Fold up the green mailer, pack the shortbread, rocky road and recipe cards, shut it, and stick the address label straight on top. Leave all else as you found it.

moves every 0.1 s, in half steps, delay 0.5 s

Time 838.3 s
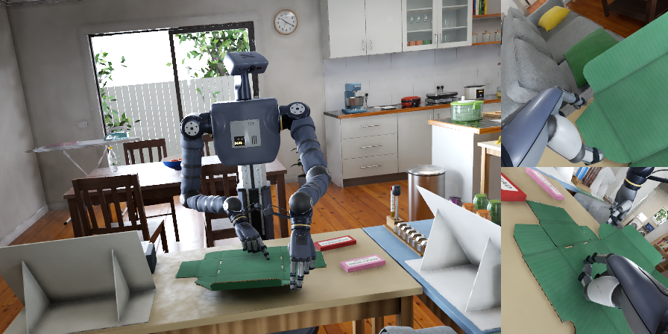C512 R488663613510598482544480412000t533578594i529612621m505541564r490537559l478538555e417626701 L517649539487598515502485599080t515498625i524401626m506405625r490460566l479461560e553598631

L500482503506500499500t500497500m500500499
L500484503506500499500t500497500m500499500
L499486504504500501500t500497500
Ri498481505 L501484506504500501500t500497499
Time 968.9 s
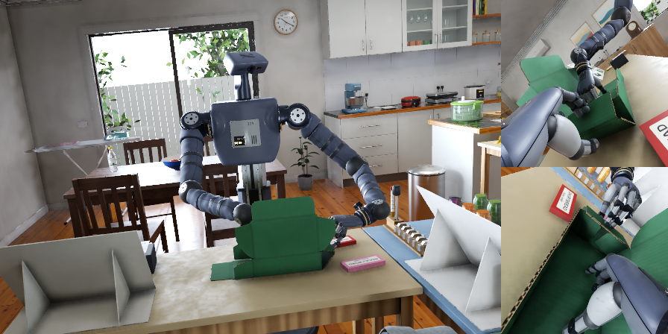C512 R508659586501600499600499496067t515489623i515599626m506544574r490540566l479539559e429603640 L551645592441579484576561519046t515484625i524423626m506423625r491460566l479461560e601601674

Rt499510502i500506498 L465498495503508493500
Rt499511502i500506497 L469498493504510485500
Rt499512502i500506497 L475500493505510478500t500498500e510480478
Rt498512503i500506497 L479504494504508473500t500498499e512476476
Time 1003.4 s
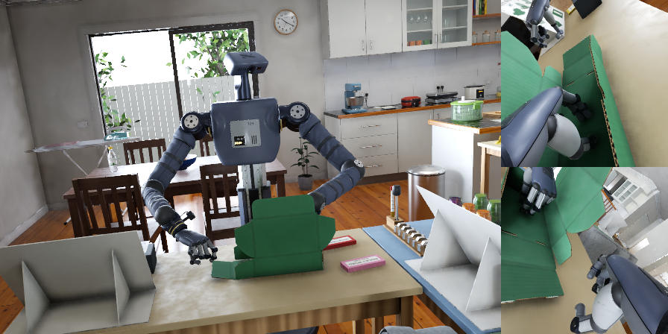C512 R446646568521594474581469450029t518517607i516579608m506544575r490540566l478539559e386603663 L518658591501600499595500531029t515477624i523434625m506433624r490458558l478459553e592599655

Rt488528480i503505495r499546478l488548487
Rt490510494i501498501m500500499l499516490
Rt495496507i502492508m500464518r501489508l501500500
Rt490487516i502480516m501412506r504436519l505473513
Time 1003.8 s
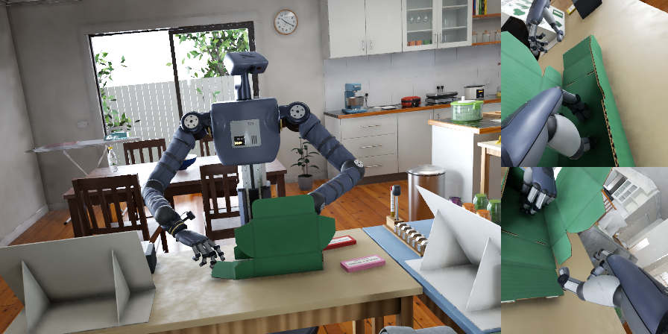C512 R446646568521594474581469450041t572563598i522631607m504607627r485576619l476552595e386603663 L518658591501600499595500531029t515477624i523434625m506432624r490458559l479460554e592599655

Rt482481518i502476518m501401462r507400488l513431501
Rt476483512i502482511m501436441r506417446l516426468
Rt483490505m500480455l510453454
Rt491495502i500493503r501495470l506489464
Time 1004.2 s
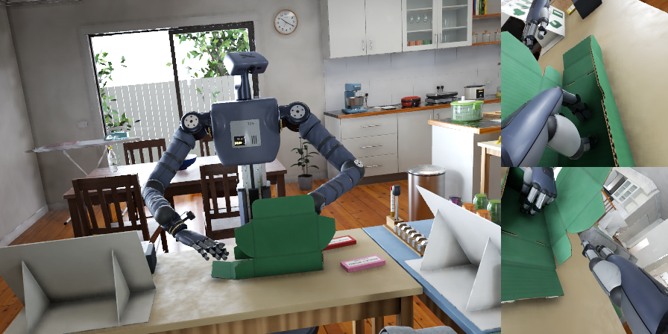C512 R446646568521594474581469450022t560601576i527638602m504638615r482640603l460616591e386603663 L518658591501600499595500531029t515477624i523434625m506432624r490458559l479460554e592599655

Rt498497501m500500493l503500489
R502506494t499498502r500501496l501501495
R508528491497502500500t500498500
R515558484493502499500 Li500498500r500500501l500500501
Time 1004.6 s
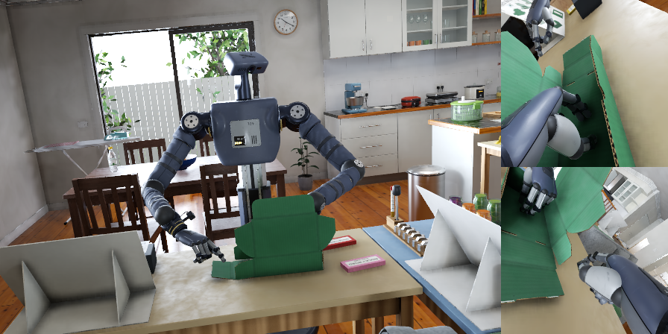C512 R446646568521594474581469450000t535581594i530614619m505540571r490536568l475536569e386603663 L518658591501600499595500531029t515477624i523434625m506432624r490458559l479460554e592599655

R532560485493502499500r500500499 Lt500496500
R550542489494502501500
R550526504 Lt500494500i500499501
R541516523 Lt500492499i500501500m500502500r500500499l500500499
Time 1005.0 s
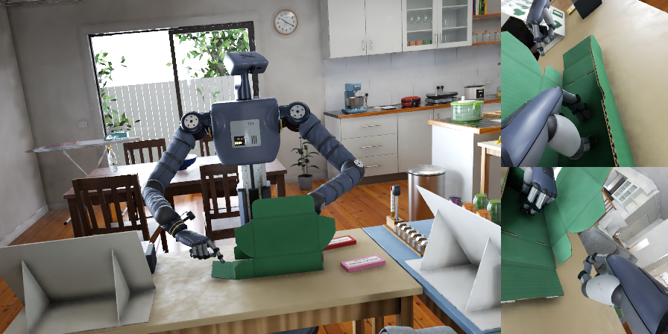C512 R446647568520594474580468450000t533579595i529610621m505540565r490537560l478537556e386603663 L518658591501600499595500531029t515477624i523434625m506432624r490458559l479460554e592599655

R523510542505498497500 Lr500500498l500499498
R509508556516494490500 Lm500501500r500499497
R515506561522496489500e474498526 Lt500493500
R536502560519502495500e484502526 Lt500494500i500500501
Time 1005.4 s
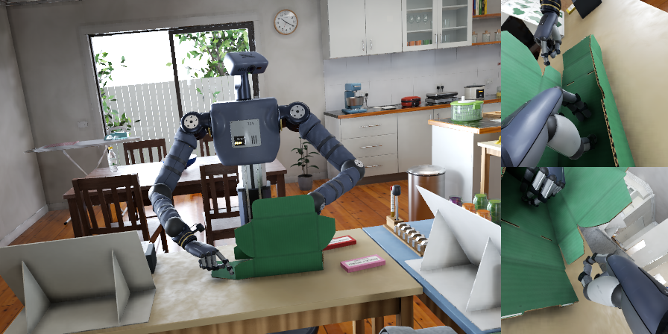C512 R454657567520593469580466450000t533578594i529610621m505540564r490538559l478538555e393608663 L518658591501600499595499531029t515477624i523433624m506432624r490458560l479460555e592599655

R555500549514510501500 Lm500499500
R572500535509516505500 Lt500494500r500500501
R577498516507522508500i501501500 Lt500495500r500501501
R575498499507528508500 Lt500496500i500498501m500499501r500501502l501501501
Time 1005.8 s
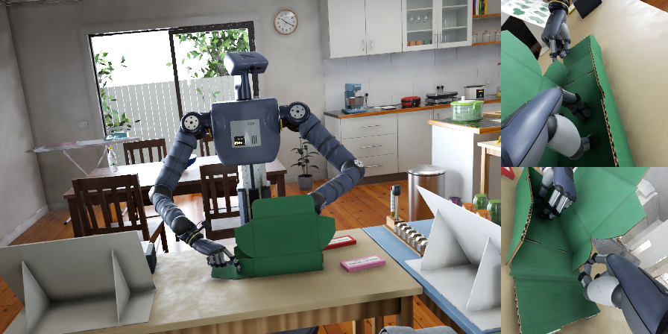C512 R460658580526594478579466449000t533578594i528610621m505540564r490538559l478538555e391610669 L518658591501600499595499531028t515477624i524433624m506434624r490457558l478459553e592599655

R564498487506532505500 Lt500497500l501501502
R549498483505534504500i501501499 Lm500499500r500501502
R539500480503536505500 Lt500498500r500501502l500501502
R534502476506536505500i501502499e574514503 Li500497500m500498500r500501503l500501502
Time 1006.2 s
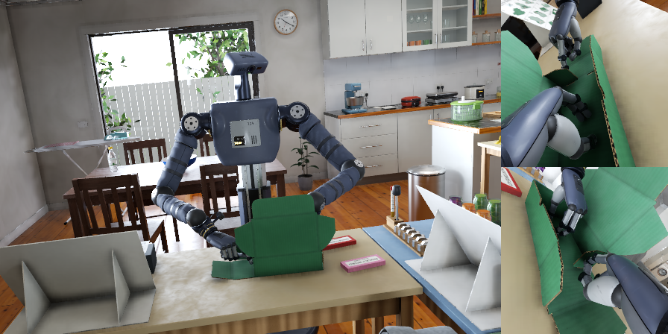C512 R474657589521596482573473437000t533578594i528609622m505540564r490538559l478538555e397615673 L518658591501600499595500531029t515477624i524434625m506433624r490458558l478459553e592599655

R511502496505526504500e522504502 Lt500497500m500499500
R480500522e472502522 Lt500495500i500498500m500501500l500500501
R461502530498494499500 Lt500493500i500501501m500503500r499499499l500499499
R459502519497482497500 Lt500489499i500502500m500504499r500500497l501499498
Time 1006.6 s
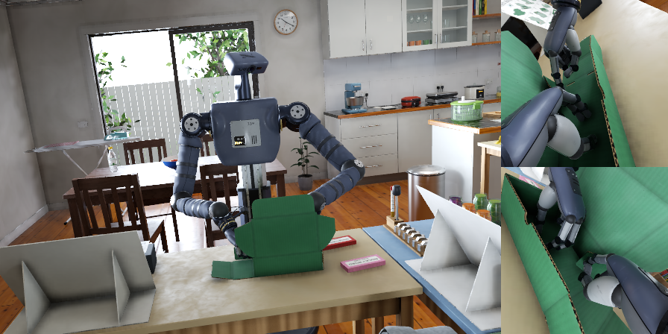C512 R484657587514597482558477422000t533578594i529609622m505540564r490538559l478538555e412621676 L518658591501600499595500531029t515477624i523434625m506432625r490459560l479460555e592599655

R465504502497474497500 Lr500500497
R472506490498468496500i499500500 Lt500491499m500501500r500500497l501499498
R474506484498466496500 Lt500493499i500501500m500499500r500499497l500500498
R473504483497468495500 Lt500494500i500501501m500498501l500500498
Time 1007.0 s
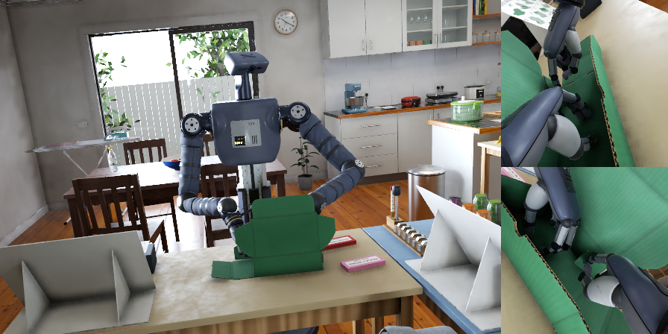C512 R484656590510598482547479414000t533578594i530610621m505540564r490538559l478538555e418623679 L518658591501600499595500531030t515477623i523433624m506431624r490460563l479461556e592599655

R467502481497472495500 Lt500495500i500500501r500499499l500499499
R461500482498478496500 Ll500499500
R464484484500488497500 Lt500496500i500498500m500499500r499500501l500500501
R472466487 L505540507t500497500r500500502l500501502
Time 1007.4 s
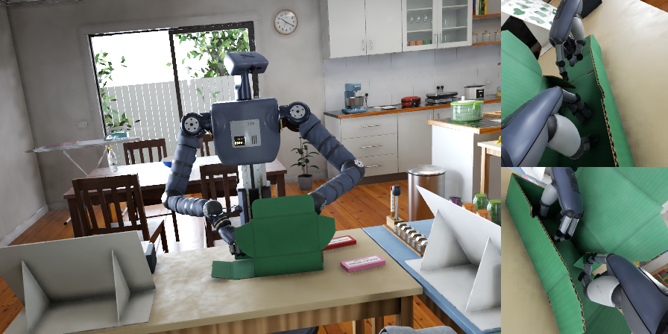C512 R476656591517597481565475428000t533578594i529610621m505540564r490538559l478538555e399617675 L518658591501600499595499531028t516476624i524433624m506434624r490459559l479459553e592599655

R482450491 Lm500499500r500501503l500501502
R489444494 Lt500497500l501501502
R488458518502496501500 Lt500494500i500500501m500501500r500500501
R479482552503492503500 Lt500492499i500501500m500502499r500499498l500499499
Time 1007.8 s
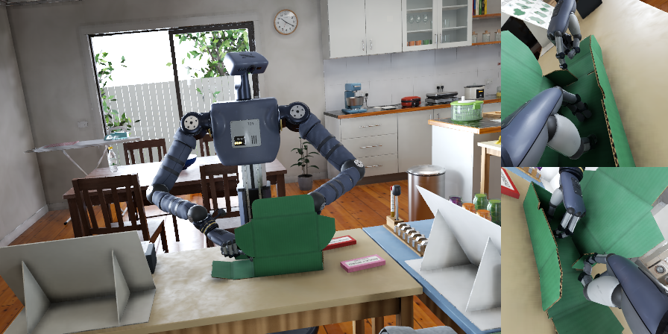C512 R469655589522596482575471440000t533578594i529610621m505540564r490538559l478538555e389609670 L518658591501600499595500531029t516477624i524434625m506433625r490458558l479459553e592599655

R475496572503492503500 Ll500499498
R474498577502492501500 Lm500501500r500499497
R476498578503490503500 Ll500499498
R476500575503488503500
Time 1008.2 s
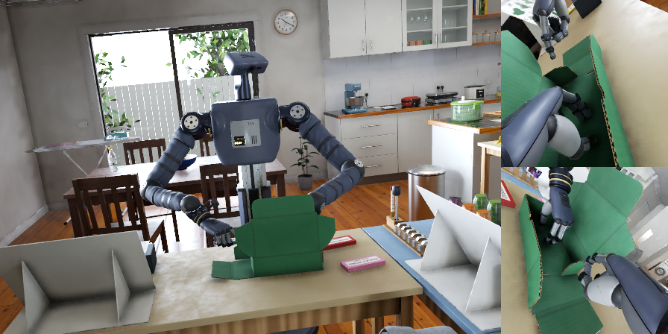C512 R465643590523596482576471441000t533578594i529610621m505540564r490538559l478538555e381603670 L518658591501600499595499531029t516477623i524433624m506432624r490459561l479460555e592599655

R483500550 Lr499499498l500499498
R493502518
hold
hold
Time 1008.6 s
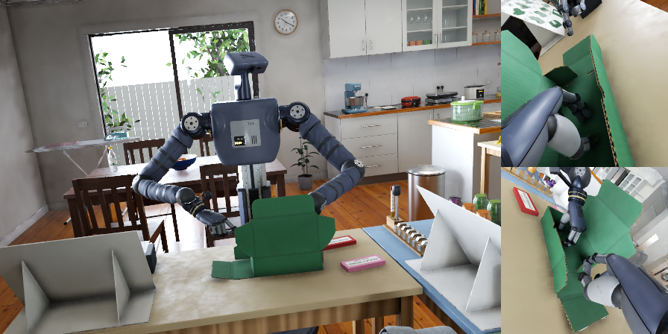C512 R459641608522596484580473446000t533578594i529610621m505540564r490538559l478538555e371598681 L518658591501600499595500531028t516476623i524433624m506434624r490458558l478459553e592599655

R502532494
R503560497
R503570497
R502564491502498501500
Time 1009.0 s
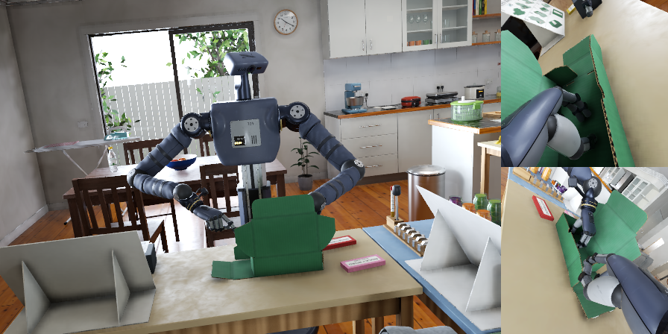C512 R457641615522596485582474449000t533578594i529610621m505540564r490538559l478538555e367594685 L518658591501600499595500531028t516476623i524433624m506434624r490457556l478458551e592599655

R498548468502496501500
R493526438502494501500
R503510420502486504500
R518502414503478505500
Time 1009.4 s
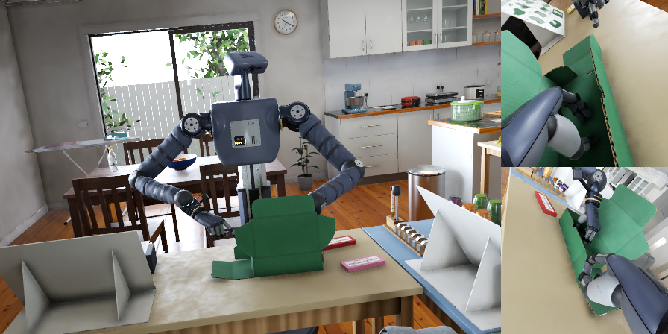C512 R457650616522596486582474449000t533578594i529610621m505540564r490538559l478538555e369597686 L518658591501600499595500531028t516476623i524433624m506434624r490457556l478458551e592599655

R537498422503474505500
R554496436503472505500
R565498457502472507500
R570498477504474508500
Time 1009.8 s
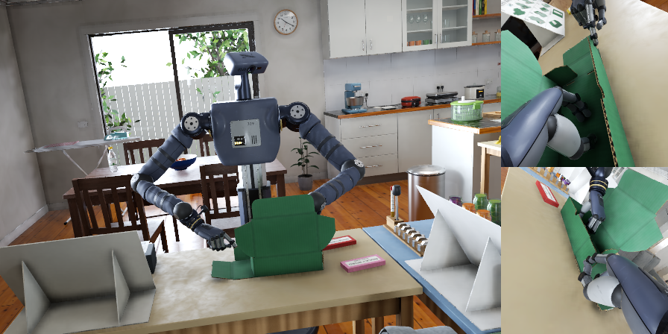C512 R457657605521597488585475454000t533578594i529610621m505540564r490538559l478538555e373598676 L518658591501600499595500531028t516476623i524433624m506434624r490457556l478458551e592599655

R567500500508476506500
R559500519509478505500
R542502531512484504500
R523504526513492503500i501502499
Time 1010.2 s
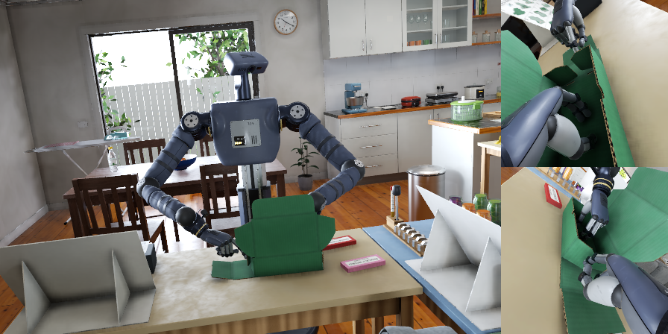C512 R467656593519598494594480473000t533578594i529609622m505540564r490538559l478538555e386600659 L518658591501600499595500531028t516476623i524433624m506434624r490457556l478458551e592599655

R496502492
R471500459
R460498457494510498500
R458498472488520496500i500499501
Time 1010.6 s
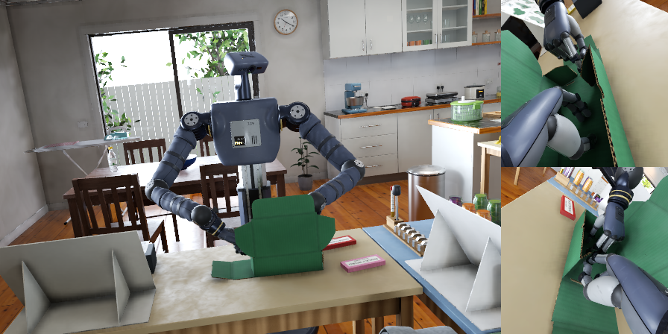C512 R479655597515599504598485487000t533578594i528609622m505540564r490538559l478538555e394601651 L518658591501600499595500531028t516476623i524433624m506434624r490457556l478458551e592599655

R456498488488522496500
R456494498490518497500
R463480498
R470464496
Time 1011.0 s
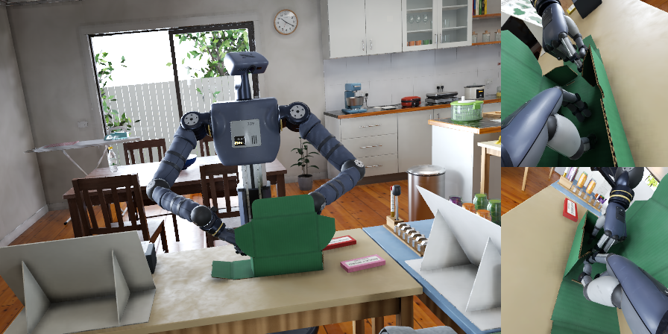C512 R476655594515599506598486487000t533578594i529611621m505540564r490538559l478538555e395600649 L518658591501600499595500531028t516476623i524433624m506434624r490457556l478458551e592599655

R481448495
R484444495501502498500
R458470489500502497500e470476509
R427500482499502494500
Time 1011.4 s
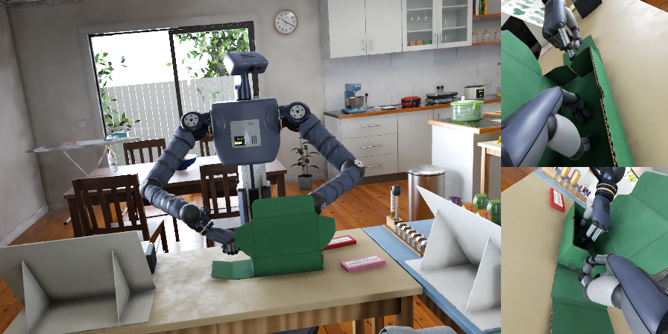C512 R467653592518598495595481474000t533578594i529610622m505540564r490538559l478538555e386600657 L518658591501600499595500531028t516476623i524433624m506434624r490457556l478458551e592599655

R413514481501502493500
R411518483499502494500
R414526482499502494500
R421536480501502496500
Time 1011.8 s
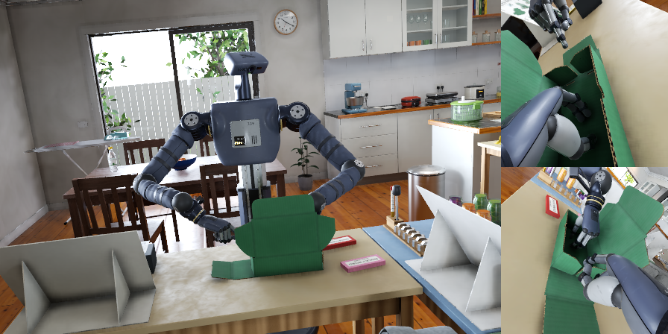C512 R462641592519598494594480474000t533578594i529610622m505540564r490538559l478538555e380595658 L518658591501600499595500531028t516476623i524432624m506434624r490457556l478458551e592599655

R435554476
R450564476
R474546484
hold
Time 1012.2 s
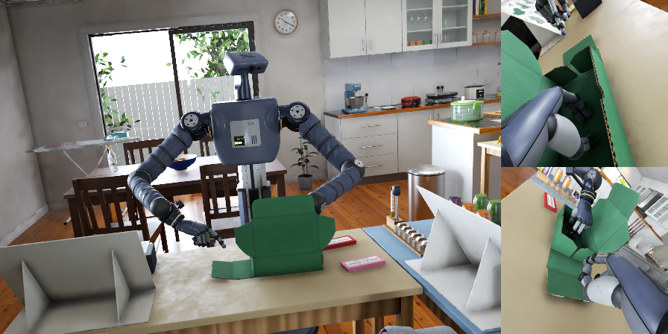C512 R440644589524597493593475472000t533578594i529610622m505540564r490538559l478538555e373592666 L518658591501600499595500531028t516476623i524433624m506434624r490457556l478458551e592599655

hold
hold
R499504494
hold
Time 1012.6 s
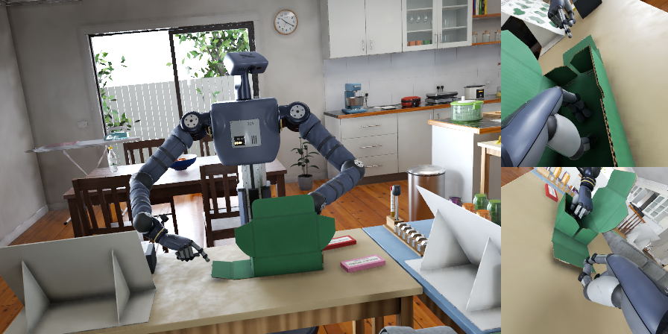C512 R429655586525597493592474472000t533578594i529610622m505540564r490538559l478538555e375595666 L518658591501600499595500531028t516476623i524433624m506434624r490457556l478458551e592599655

R502514494
R504534495
R504546495
R504540495
R512526497500502500500
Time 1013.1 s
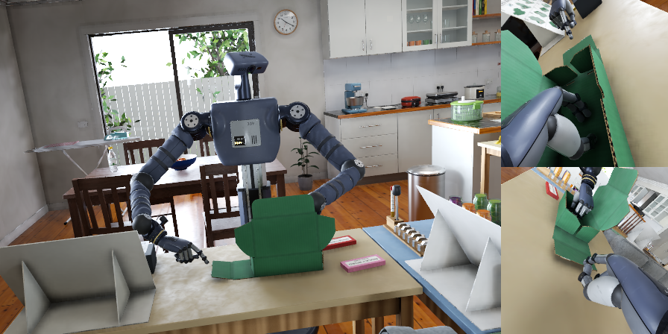C512 R429655586524597493592474472000t533578594i529610622m505540564r490538559l478538555e375595666 L518658591501600499595500531028t516476623i524433624m506434624r490457556l478458551e592599655

R530512498e504504498
R542504498e505502494
R545502495e508504493
R550504499i500502499
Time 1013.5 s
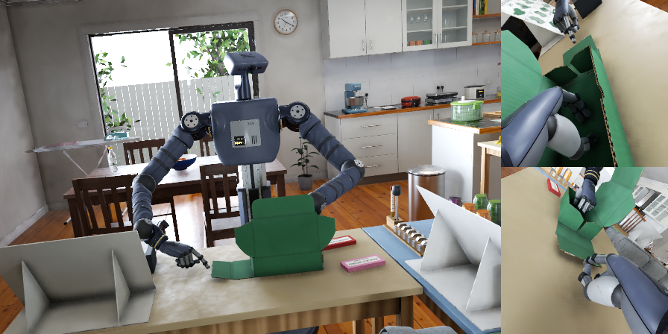C512 R429661586525597493592474472000t533578594i529610622m505540564r490538559l478538555e379598665 L518658591501600499595500531028t516476623i524433624m506434624r490457556l478458551e592599655

R557506499i502508497
R561504500503496503500i504514496 L503538505
R560500502i505520495 Li500498501r500500501l501501501
R554494503502494504500i506524494 L501538506t502485499i500498501
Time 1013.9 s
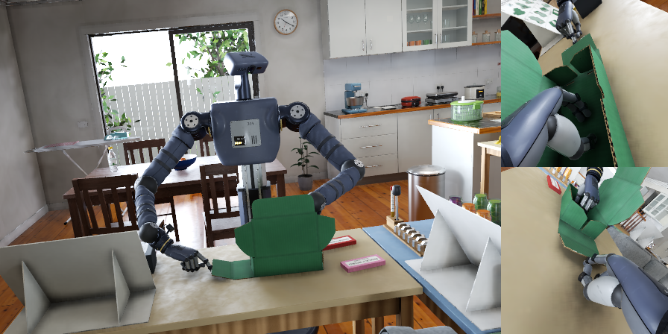C512 R434663586524597492592474471000t533578594i528605623m505540564r490538559l478538555e379599665 L518658591501600499595500531028t516476623i524433624m506434624r490457556l478458551e592599655

R549488503502492504500i507529492 Lt503481498i500498501m500500501r501500500
R549482503502490504500i510529491 Lt504478497m500500501r500500499l500499499
R553478501503488505500i509530490 Lm500499500
R546472491502488507500i509518491 L498538506t505478498
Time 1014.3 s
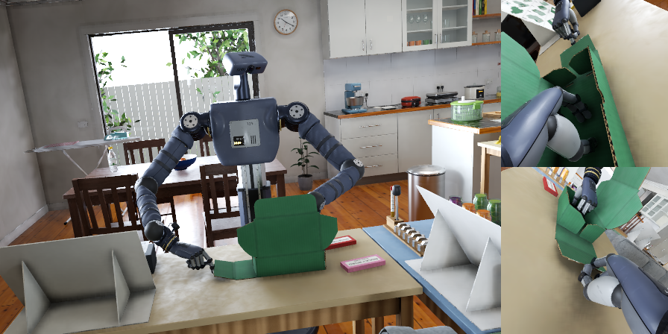C512 R441661585526596491591472470000t533578594i523587627m505540564r490538559l478538555e381600664 L518658591503600499595498531033t513484624i523437623m506435624r490457556l478458551e592599655

R536466488502486504500i505512493 Lt504480498
R537470489502486501500i503508495 L493538505
R542476490500488500500i501502498 L493538505
R549482490500490500500i501501499 Lt504478498m500501500
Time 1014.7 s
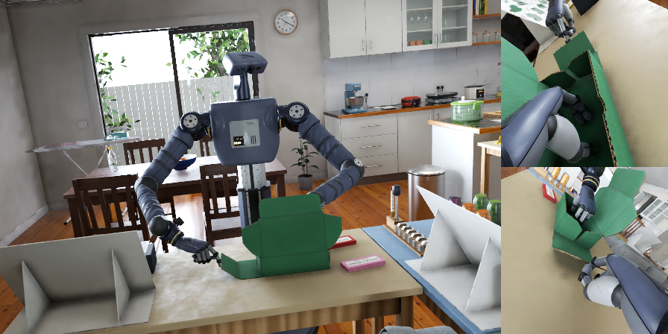C512 R449656587527596493593472475000t533578594i529611621m505540564r490538559l478538555e382599661 L519658591503600499595497531035t511487624i523438623m506436624r490457556l478458551e592599655

R552486493502490501500i500499501
R539492493502492501500i499497502e519494477 L495538506
R518500494i498496502
R505504494i498497502 L497538507
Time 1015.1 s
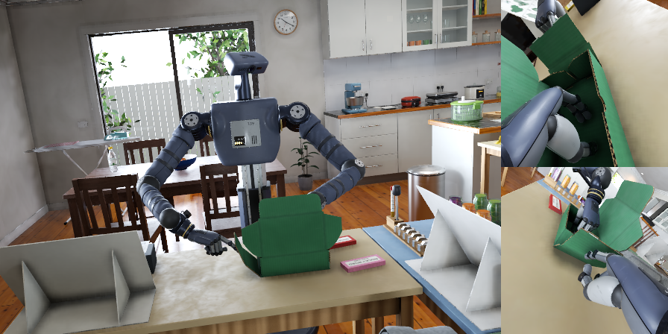C512 R457649585525597496595474484000t533578594i534623615m505540564r490538559l478538555e385597655 L519658591503600499595497531036t511487624i523438623m506435624r490457556l478458551e592599655

Ri497496502 Lt504479497m500499500
Ri497496502 Lt504480498
Rt500499502i497493503 Li500496501
Rt498485515i497495503m500498512
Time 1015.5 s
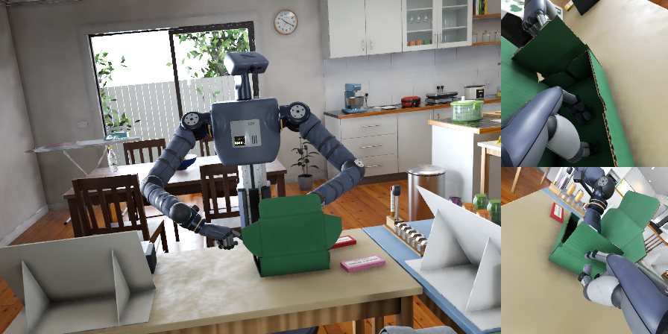C512 R466645585525597497596475490000t533578594i533619617m505540564r490538559l478538555e389596650 L519658591503600499595497531035t511488625i523439623m506436624r490457556l478458551e592599655

Rt493456530i496493504m500510540r500500501l500500501
Rt487430528i496495503m500541556r500501503l501500502
Rt487433515i497498502m501565546r500502506l501501503
Rt488450500m501555521l501500502
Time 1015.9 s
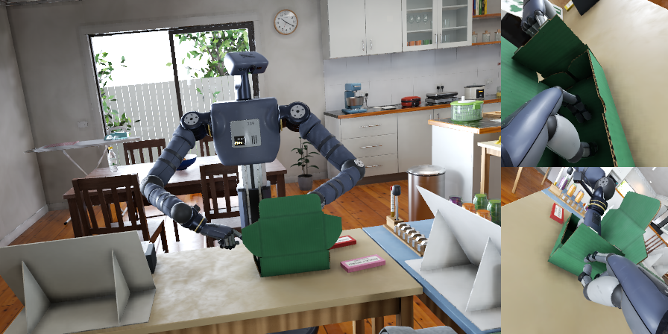C512 R466645585525597497596474490000t533578594i530613620m505540564r490538559l478538555e389597651 L519658591503600499595497531036t511488624i523439623m506435624r490457556l478458551e592599655

Ri499502500m501530503
Ri499502499m500510499l500500501
Rt499496499i499503499m500504499r500501501
Ri499502499
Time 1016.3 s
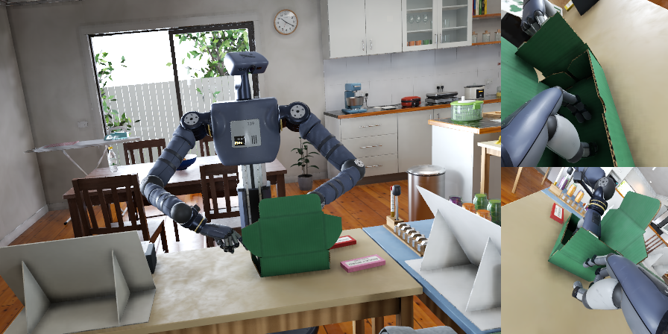C512 R466645585525597497596474490043t524525627i525604624m505562616r490538561l478538556e389597651 L519658591504600499595497531036t511487624i522438623m506435623r490457556l478458551e592599655

R512502497500498497500t500505501i500496500m500496499l501501501
R538498507501494493500i500495501m500496500
R550498512502490488500t500506501i500492501m500495500
R537500504500490487500t500506500i500494500m500495500
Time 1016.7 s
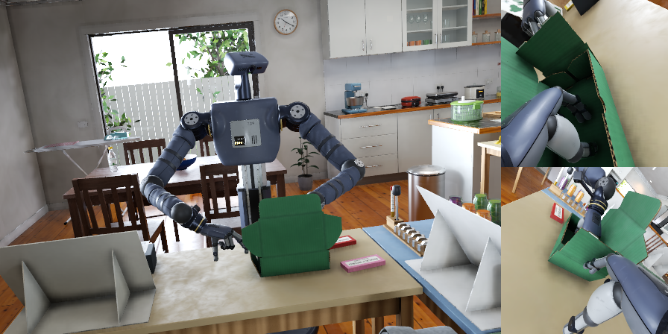C512 R466645585525597497596475490096t515489623i524604625m506604626r490539565l478538558e389597651 L519658591504600499595497531036t511487624i522438623m506435623r490457556l478458551e592599655

R521502496500492487500t500505500 Lt505479498
R514504496500494487500t500504500i501497500m500495500
R514504496500494487500t500505500i501496500m500495500 Lt505478497i501497501m500501500
R512504494502494488500t500505500i500496500m500495500 Lt505477497
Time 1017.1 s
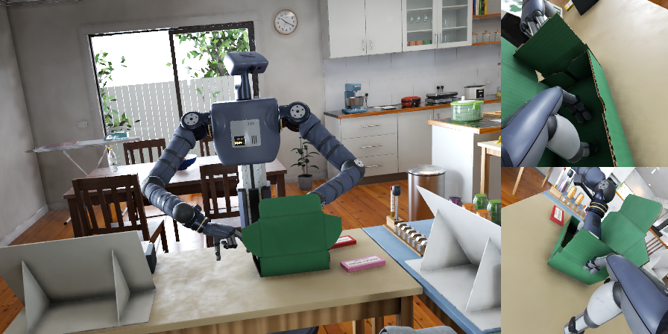C512 R472644586529596498595471493092t515493624i523599626m506601625r490540566l479539559e392598650 L519658591504600499595497531036t511487624i522438623m506435623r490457556l478458551e592599655

R514504496502494488500t500505500i500496500m501495500
R517504495502494488500t500505500i500496500m501495500
R518506497500494490500t500505500i500496500m501495500 L495538506t504478497
R522508498502496491500t500505500i501496500m500495500
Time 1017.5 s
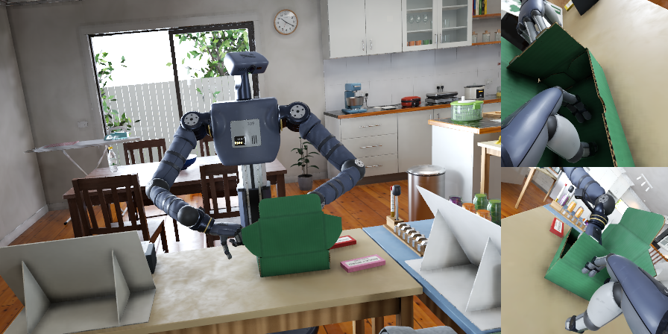C512 R477644587538592499592462498079t515499624i523592626m506594625r490540566l479539559e396601650 L519658591504600499595497531036t511487624i522438623m506435623r490457556l478458551e592599655

R521510499502498491500t500505500i501495500m500496501
R524510499501500493500t500505500i501496500m500496501 Lt504479498m500499501
R526512500501500496500t500505500i501496500m500496501
R528512500t500505500i501503501m500497501 Lt504478498
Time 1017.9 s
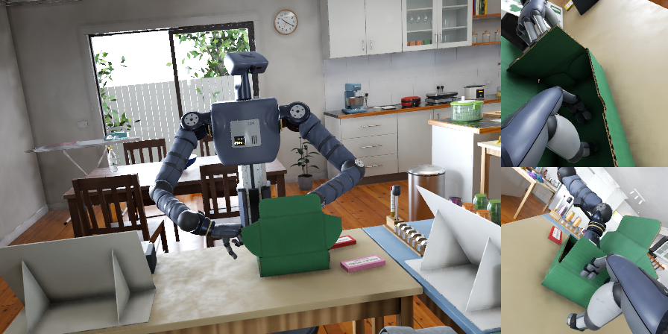C512 R479644587546589501589454502065t515505624i523583626m506586625r490540566l479539559e398602650 L519658591504600499595497531035t511487624i523438623m506436623r490457556l478458551e592599655

R531512499502498504500t500505500m500498501
R534514499502498507500t500505500i501509502m500498502
R538514500501498508500t500505500m500499502
R538512500501500511500t500506500m501500503e508492486 Lt504479498
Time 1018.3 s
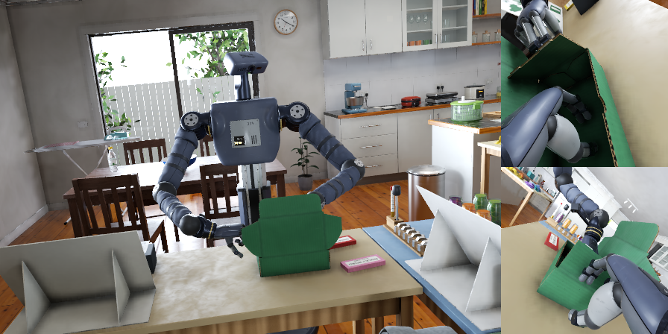C512 R483643587553585501585447503045t515511624i523570624m506573624r490540566l479539559e402605650 L519658591504600499595497531035t511488624i523438623m506436623r490457556l478458551e592599655

R537512499502500517500t500506500m501501503 Li500496502
R531518499501498524500t500506500m501503504
R531524499502498530500t500506500m501503505 L498538506m500498501
R528530500501500534500t500506500 Lt505480498
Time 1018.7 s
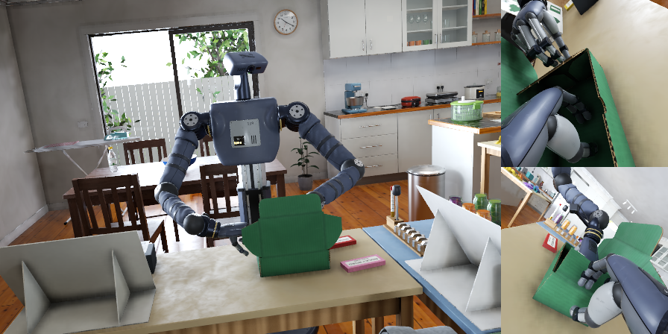C512 R487643588552586501586448503029t515517624i522560622m506563622r490540566l479539559e404604649 L519658591504600499595497531036t511488624i523439623m506437623r490457556l478458551e592599655

R524536499501500537500t500507500m501505506 L496538505i501495501m500497500
R516542500502500535500t499507500m501506507 Lt505481498
R510548498502500532500t499504500m501512507 L496538505l500501501
R507552498502500530500t500506498i502515507m500509506 Lt505480498m500499500
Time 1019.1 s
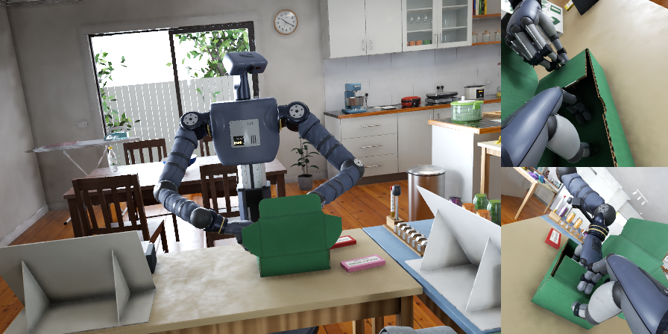C512 R490642588539592501592461503014t515524624i522552619m506555620r490540566l479539559e404600644 L519658591503600499595497531035t511488624i523439623m506437624r490457556l478458551e592599655

R503558497503500525500t501511497i502514508m500508506r500500497l500500498 Lt505478497i500499501m500501500
R497560497503500518500t501515495i502512507m500506505 Lt505477497i500500501l501500500
R493564497504500511500r500500497l501500497
R490566497504498508500r500500497 Lt505478498i500500501
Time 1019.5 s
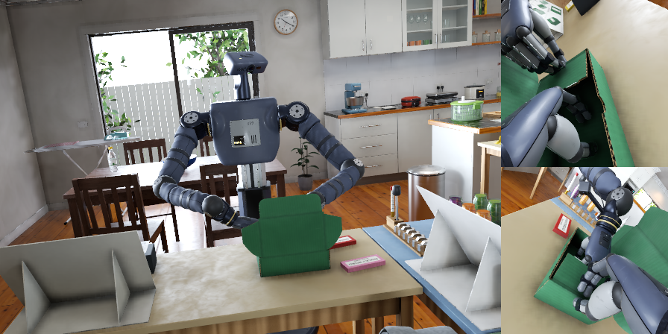C512 R492643588519598499598481503006t515530625i521551617m506549618r490540566l479539559e405595639 L519658591503600499595497531036t511487624i523438623m506435624r490457556l478458551e592599655

R485570496l501501497 Lt505480498i501499501m500497501
R483576496r500500497 Lt505481498
R500508487503500500500 L500508487503500500500t505483498i501498501m501496501
R500508487r500501497l500500498
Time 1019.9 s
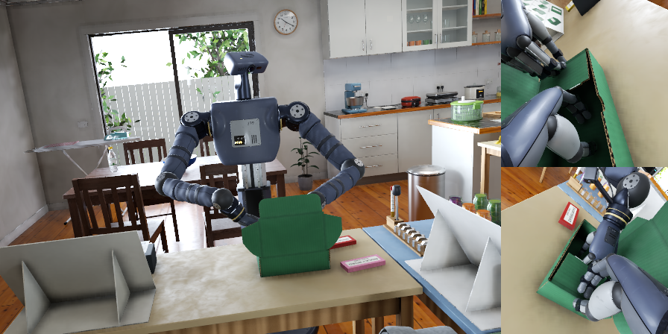C512 R493643588504600498600496503005t515528625i521549616m505547617r490540564l479539558e408592635 L519658591503600499595498531034t511486624i523436623m506437623r490457556l478459552e592599655

Lt502493499
Rt500507499i501508504m501505504l500501498
R504520501r499501500l500501500 L499508502
Lt500508502i501492502m500492502r500502507l501502506
